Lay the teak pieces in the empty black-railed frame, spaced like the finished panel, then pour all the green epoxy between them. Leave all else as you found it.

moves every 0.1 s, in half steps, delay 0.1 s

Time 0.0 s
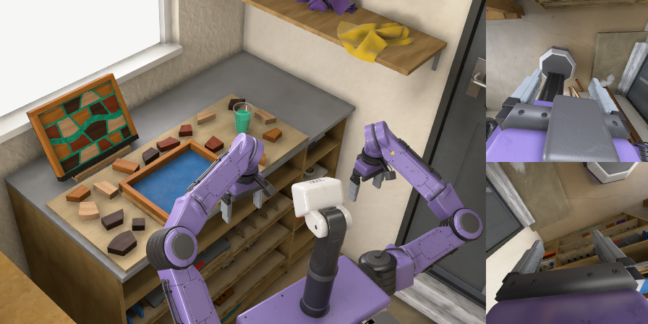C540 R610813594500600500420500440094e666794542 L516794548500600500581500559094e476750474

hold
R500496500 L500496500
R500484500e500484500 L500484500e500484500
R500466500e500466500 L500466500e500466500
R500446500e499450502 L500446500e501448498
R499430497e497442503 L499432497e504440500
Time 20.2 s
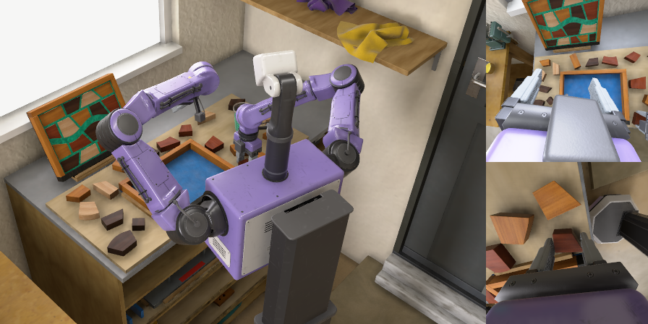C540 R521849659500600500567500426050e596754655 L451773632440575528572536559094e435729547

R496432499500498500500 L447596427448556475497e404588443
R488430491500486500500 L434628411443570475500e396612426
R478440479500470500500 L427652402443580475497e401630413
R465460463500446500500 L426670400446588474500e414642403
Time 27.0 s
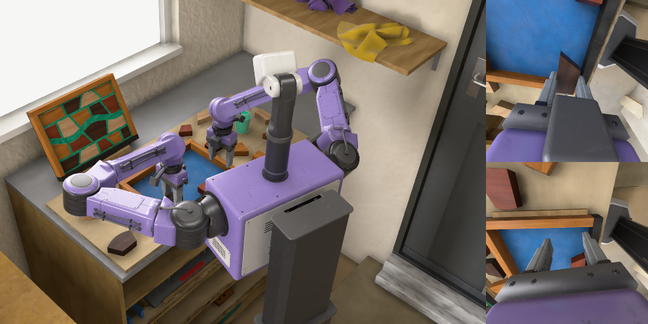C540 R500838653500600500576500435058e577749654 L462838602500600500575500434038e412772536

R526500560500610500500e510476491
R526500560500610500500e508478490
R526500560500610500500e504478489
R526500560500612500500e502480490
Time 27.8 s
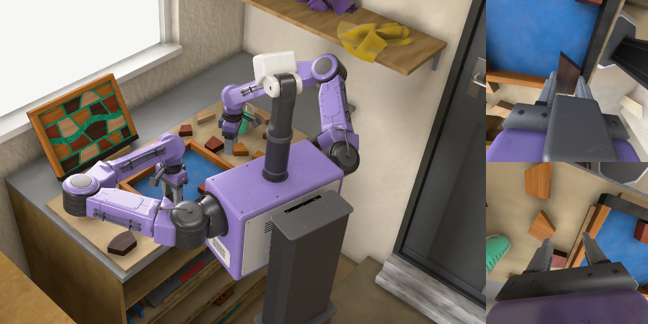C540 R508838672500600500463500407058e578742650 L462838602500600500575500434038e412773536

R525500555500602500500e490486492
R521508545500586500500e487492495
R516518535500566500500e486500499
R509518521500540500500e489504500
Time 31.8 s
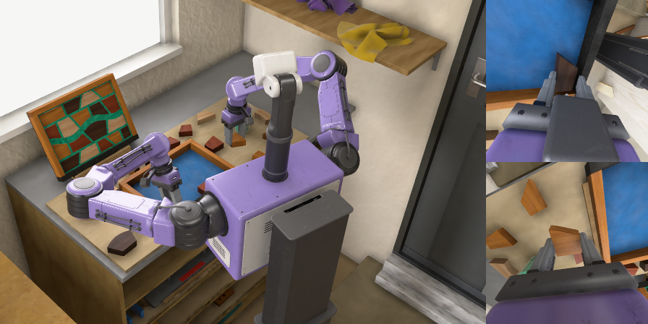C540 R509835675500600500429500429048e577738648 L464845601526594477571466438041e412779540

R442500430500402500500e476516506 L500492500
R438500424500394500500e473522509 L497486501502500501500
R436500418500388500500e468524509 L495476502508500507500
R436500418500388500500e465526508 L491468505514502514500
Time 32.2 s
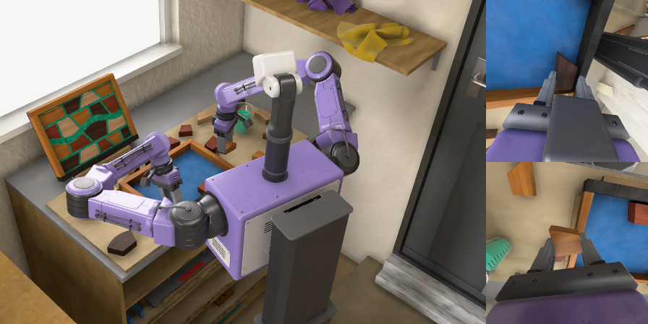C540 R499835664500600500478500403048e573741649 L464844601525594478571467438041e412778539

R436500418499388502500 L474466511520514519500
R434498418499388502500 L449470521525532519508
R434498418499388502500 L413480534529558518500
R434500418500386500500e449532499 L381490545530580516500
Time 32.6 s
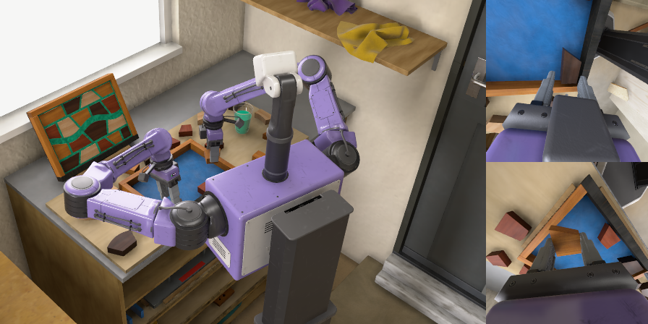C540 R489835651500600500539500408048e565745650 L457839604514598488564482425049e411775536

R434500418500386500500e445536498 L356496553528598517500
R433500420500386500500e444538495 L342500556524608516500
R433500420499388502500e441540492 L338500556516614513500
R433500420499388502500e439540486 L336502555510616506500
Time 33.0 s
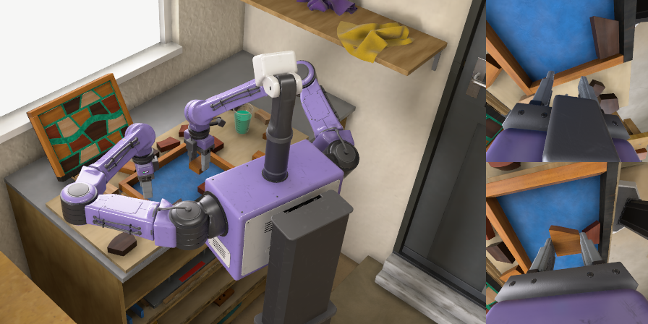C540 R478835638500600500586500449048e556751649 L434838613502600498515498401049e411778533

R434500418499388502500e438538482 L341500553505614504500
R435500420499386502500e435542479 L351502550502606501500
R436500418500386500500e435544474 L378510542502590501500
R436500418500388500500e436548470 L406520531502568501500
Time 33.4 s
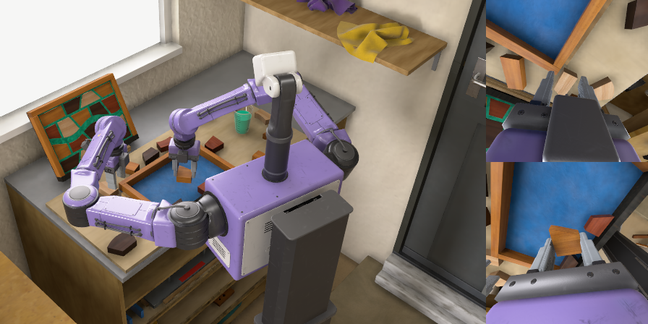C540 R467835625500600500600500509048e546758646 L410839621501600499457500410049e412783538

R437502421499390502500 L443518518502542501500
R440504424499396502500 L472512510501522503500
R450514437499414502500
R463522451499434502500
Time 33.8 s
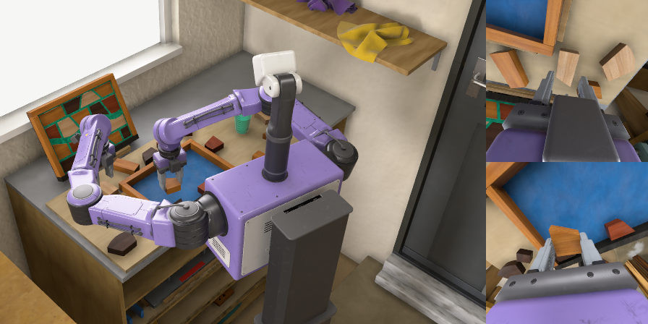C540 R457836613500600500578500562048e536765640 L403841624500600500440500420049e413785540

R480520470499460502500
R489512485
hold
R498502499502498501500
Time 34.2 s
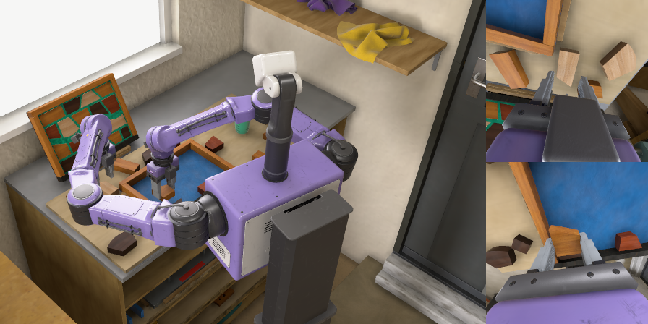C540 R455838609500600499566501575048e533768638 L403841624500600500440500420049e413785540

R500500500
hold
R500508500
R500524500
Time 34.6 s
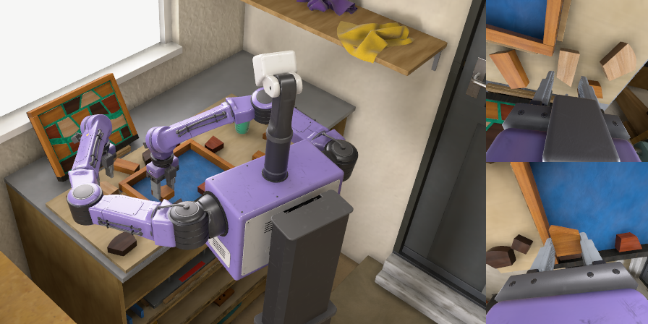C540 R454838610500600500566500575048e532768637 L403841624500600500440500420049e413785540

R501538498e497528501
R500544500
R500542500
R500534500
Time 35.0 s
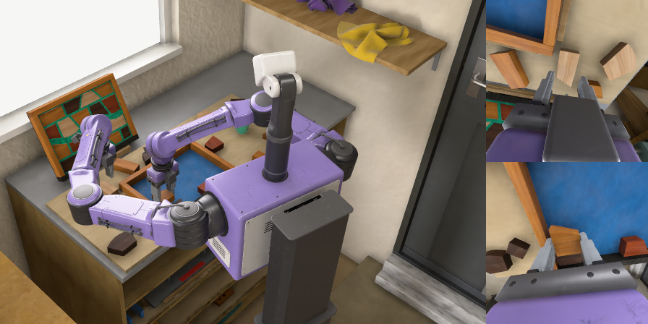C540 R454845609500600500566500575048e532772637 L403841624500600500440500420049e413785540

R500526500
R500516500
R500508500
hold
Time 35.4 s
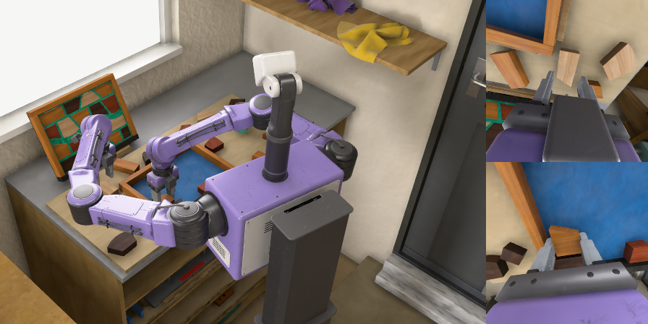C540 R454848609500600500566500575048e531773637 L403841624500600500440500420049e413785540

R500500500500500500503
hold
R500496500493500506500
R500488500481500516500
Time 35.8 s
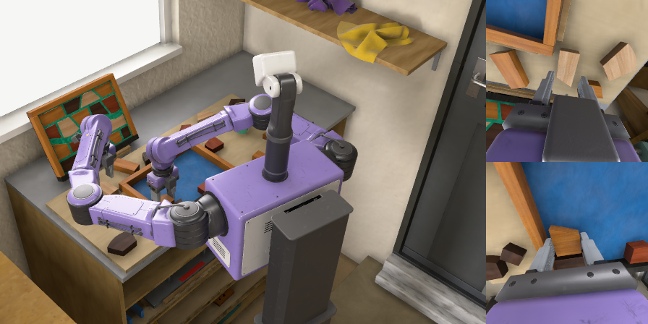C540 R454848609499600500566501575051e532774637 L403841624500600500440500420049e413785540

R502484501471500525500
R504482501464500531500
R504486501470500527500e560532550
R500492500480500518500e540526529
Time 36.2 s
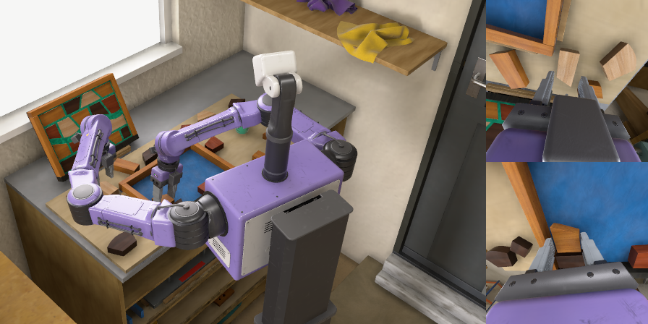C540 R455846610485597483564523573051e541777645 L403841624500600500440500420049e413785540

R495496496e515520510
R491498490e498506499
R490502487
R490500487
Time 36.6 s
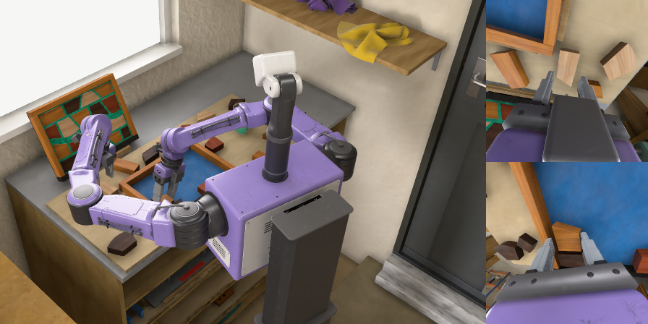C540 R454846609481596479563528572051e542779646 L403841624500600500440499420049e413785540

R493498491 L500498500
R496500494
R499496497
R502490501
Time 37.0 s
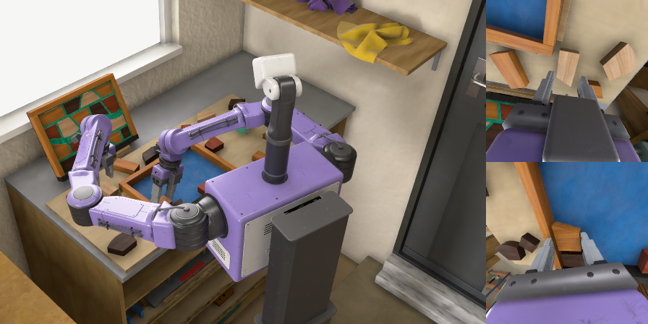C540 R453845607482596479563528572051e541779646 L403841624500600500440500420049e413786540

R501480503
R501468503
R501464513
R500466532503502497500
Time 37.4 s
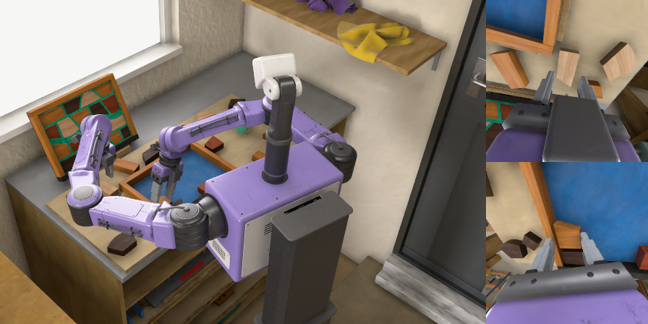C540 R453841608481596479563528572051e542776646 L403841624500600500440500420049e413786540

R499476566508506497532e508486507
R495486604515512495500e512486507
R494496633519516495500e510490506
R493500654521518495500e507496505
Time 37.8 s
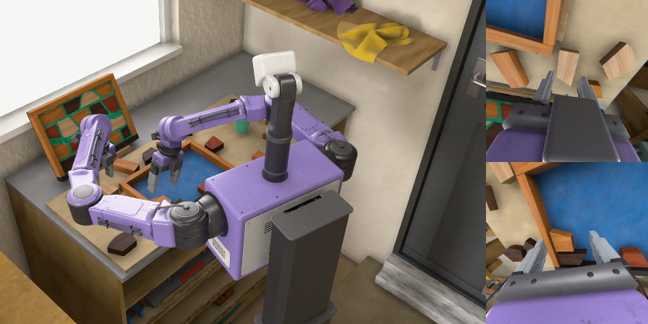C540 R452838621483598486567522570083e543774647 L403841624500600500440500420049e413785540

R491498662521520495500e504494501
R494500668523520496500e498496499
R494502668523520496500e486500492
R493500669525520497500e479508487
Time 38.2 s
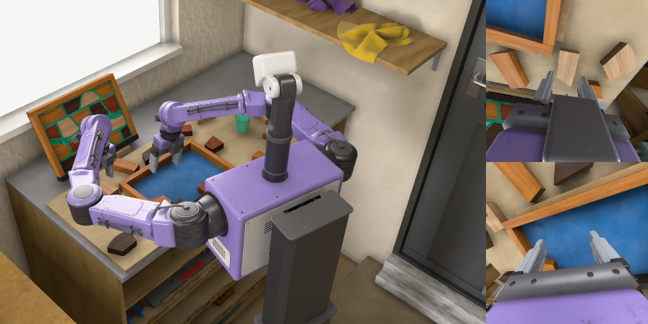C540 R451838647485599499575512565083e543773647 L403841624500600500440500420049e413785540

R492500667525520497500
R494500661525518497500
R494504644522516498500
R495512616517514500500
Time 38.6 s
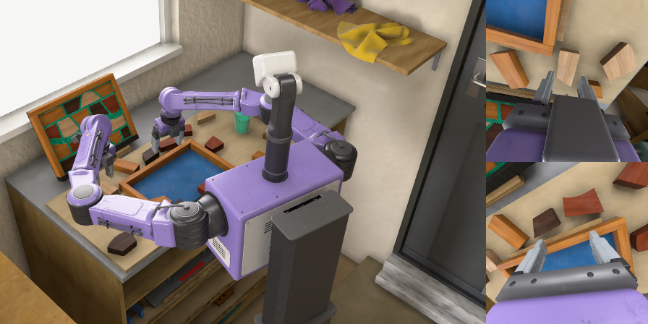C540 R450838673487598513582503558083e538775643 L403841624500600500440500420049e413785540

R497516578513510501500
R498514544
hold
hold
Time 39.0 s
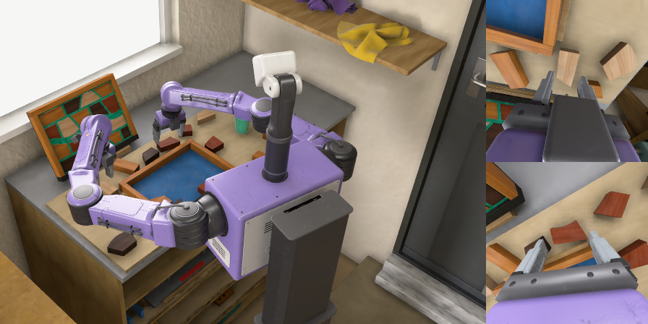C540 R450841683488598518584500554083e533778639 L403841624500600500440500420049e413785540

hold
hold
L499504504
L498510506
L498522506
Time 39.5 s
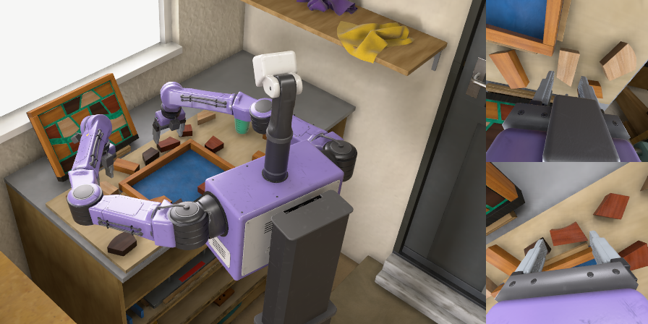C540 R450841683488597519584500554083e533778638 L403841624500600500440500420049e413785541

L499532504
L499538502
L500536500
L500528500
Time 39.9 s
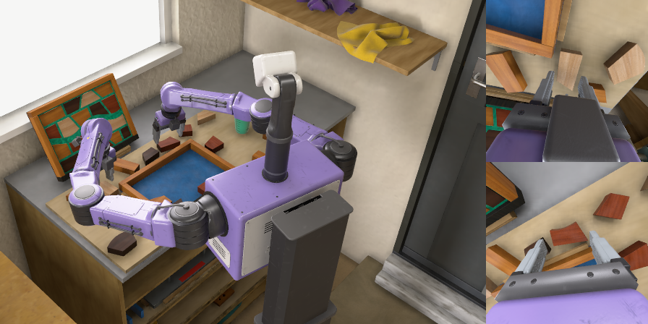C540 R450841683488597519584500554083e533778638 L403847624500600500440499420049e414787542

L500520500
hold
L502504501501500498497
hold
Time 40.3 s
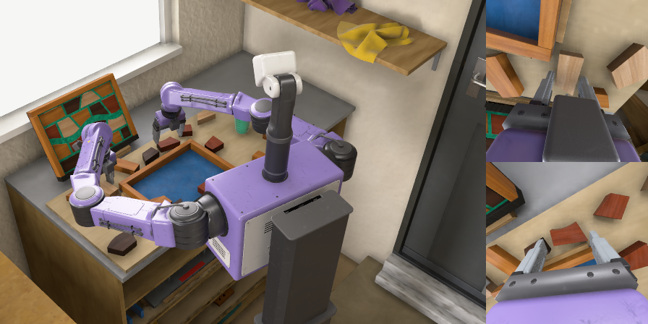C540 R450841683488597519584500554083e533778638 L403849624500600500440500420046e414788542

L500500500500500500497
hold
L500500500500500500497
Le501508496
